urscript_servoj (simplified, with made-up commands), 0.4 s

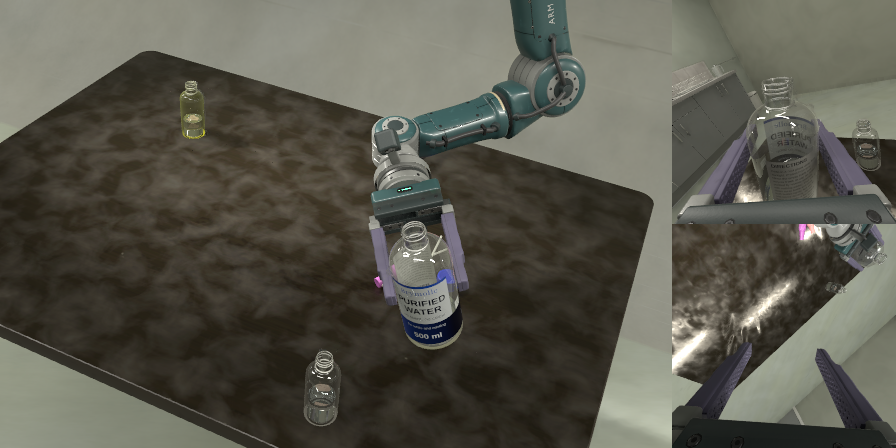R joints 91 -2 -62 71 -99 91 -109, 383 106 388, 15 42 -90, -3 91 42, 80. L joints -22 13 4 102 111 75 80, 226 484 159, 23 96 -16, 92 -27 -28, 67. Torso joints 609. Camera 570 1047 749, -30 -73 -62, -94 34 6
right: servoj([1.5881, -0.0331, -1.0744, 1.2346, -1.7346, 1.5834, -1.9085])
right: rq_move(0)
left: servoj([-0.3770, 0.2350, 0.0639, 1.7856, 1.9385, 1.3028, 1.3968])
left: rq_move(42)
set_torso([0.609])

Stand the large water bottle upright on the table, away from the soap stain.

right: servoj([1.5877, -0.0330, -1.0748, 1.2348, -1.7354, 1.5824, -1.9087])
left: servoj([-0.4166, 0.1949, -0.0150, 1.7017, 1.8001, 1.2765, 1.7989])
left: rq_move(50)
